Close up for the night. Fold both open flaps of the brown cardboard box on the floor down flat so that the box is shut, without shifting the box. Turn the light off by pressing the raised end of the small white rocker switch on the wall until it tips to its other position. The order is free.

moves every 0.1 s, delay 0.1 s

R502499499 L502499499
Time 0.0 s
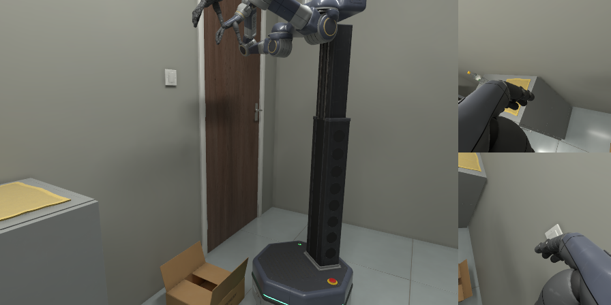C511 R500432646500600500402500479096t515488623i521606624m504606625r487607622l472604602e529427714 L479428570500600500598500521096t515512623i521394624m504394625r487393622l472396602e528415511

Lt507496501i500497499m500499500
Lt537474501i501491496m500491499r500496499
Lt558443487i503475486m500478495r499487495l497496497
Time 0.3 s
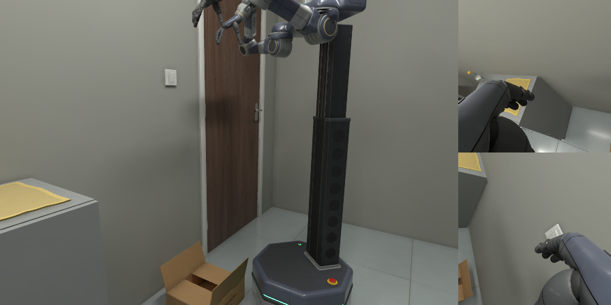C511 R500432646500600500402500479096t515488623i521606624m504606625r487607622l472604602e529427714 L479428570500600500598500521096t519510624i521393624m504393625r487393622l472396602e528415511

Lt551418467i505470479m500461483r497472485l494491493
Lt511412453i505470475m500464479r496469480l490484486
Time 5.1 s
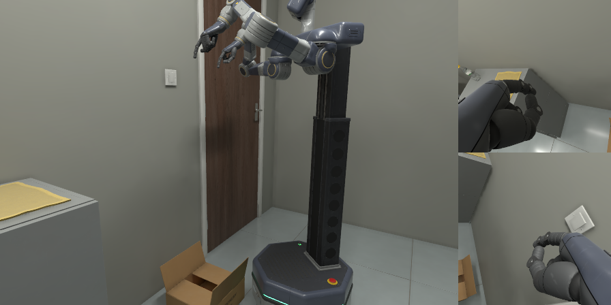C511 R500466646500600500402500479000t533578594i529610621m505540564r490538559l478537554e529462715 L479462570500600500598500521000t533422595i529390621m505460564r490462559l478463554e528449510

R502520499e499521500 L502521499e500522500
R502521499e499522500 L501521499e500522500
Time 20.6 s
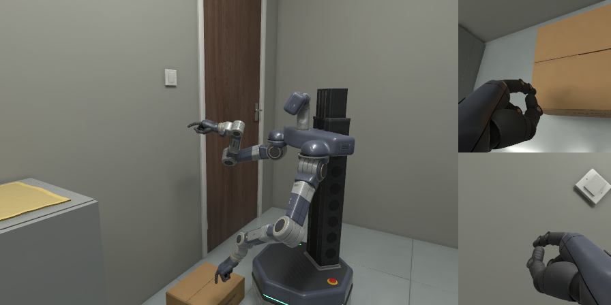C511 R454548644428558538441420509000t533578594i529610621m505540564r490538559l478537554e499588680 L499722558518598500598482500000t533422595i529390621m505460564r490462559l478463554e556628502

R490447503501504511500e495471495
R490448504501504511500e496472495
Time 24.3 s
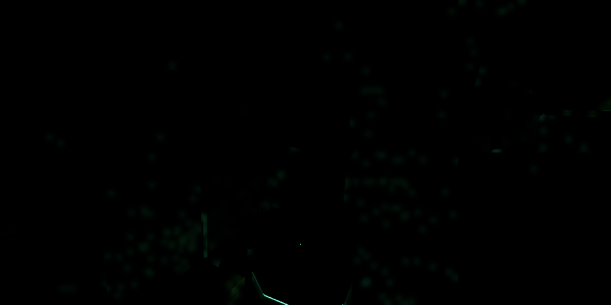C511 R443488648418524552480403513000t533578594i529610621m505540564r490538559l478537554e499557672 L499722558518598500598482500000t533422595i529390621m505460564r490462559l478463554e556628502

R518499489e497499489
R510499495e497502491
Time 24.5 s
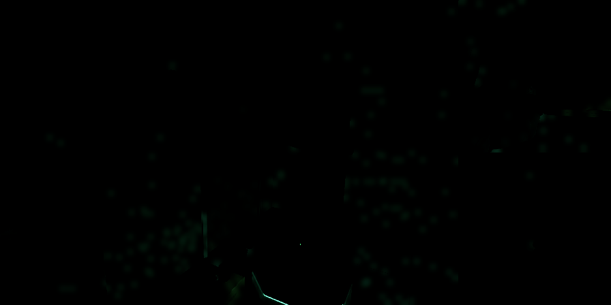C511 R448488645418524552480403513000t533578594i529610621m505540564r490538559l478537554e498556670 L499722558518598500598482500000t533422595i529390621m505460564r490462559l478463554e556628502

hold
R501500501500501500500
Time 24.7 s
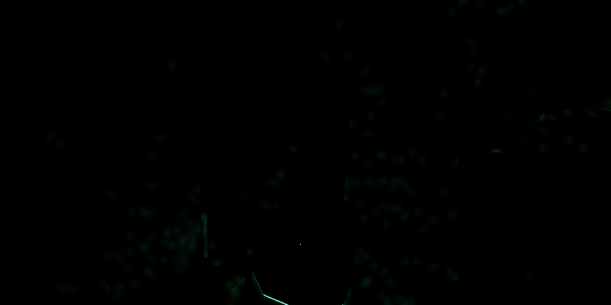C511 R450488644418524552480403513000t533578594i529610621m505540564r490538559l478537554e498557669 L499722558518598500598482500000t533422595i529390621m505460564r490462559l478463554e556628502

hold
hold
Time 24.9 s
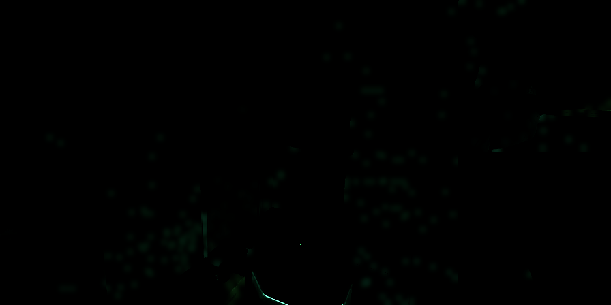C511 R450488644419524553480403513000t533578594i529610621m505540564r490538559l478537554e498557669 L499722558518598500598482500000t533422595i529390621m505460564r490462559l478463554e556628502

R501499500
hold
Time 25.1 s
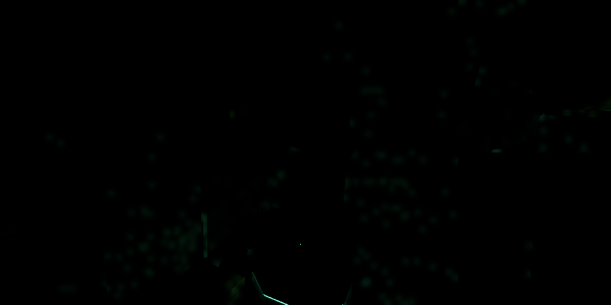C511 R450488644419524553480403513000t533578594i529610621m505540564r490538559l478537554e498557669 L499722558518598500598482500000t533422595i529390621m505460564r490462559l478463554e556628502

hold
hold
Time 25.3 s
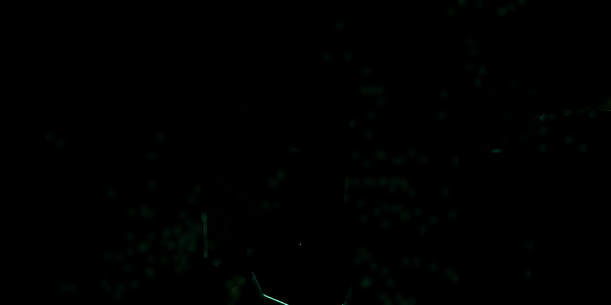C511 R450488644419524553480403513000t533578594i529610621m505540564r490538559l478537554e498557669 L499722558518598500598482500000t533422595i529390621m505460564r490462559l478463554e556628502

hold
hold
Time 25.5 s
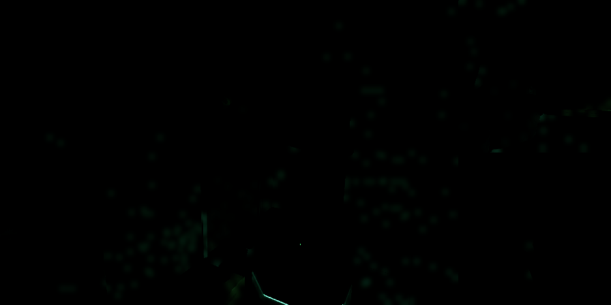C511 R450488644419524553480403513000t533578594i529610621m505540564r490538559l478537554e498556669 L499722558518598500598482500000t533422595i529390621m505460564r490462559l478463554e556628502

hold
hold
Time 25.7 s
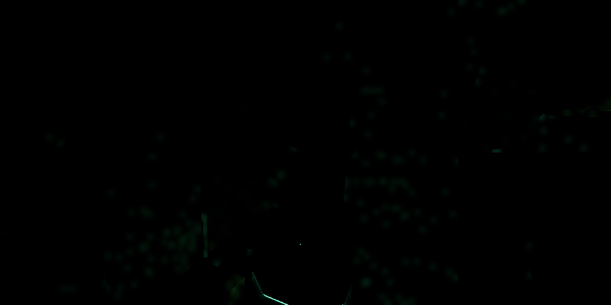C511 R450488644419524553480403513000t533578594i529610621m505540564r490538559l478537554e498556669 L499722558518598500598482500000t533422595i529390621m505460564r490462559l478463554e556628502

done
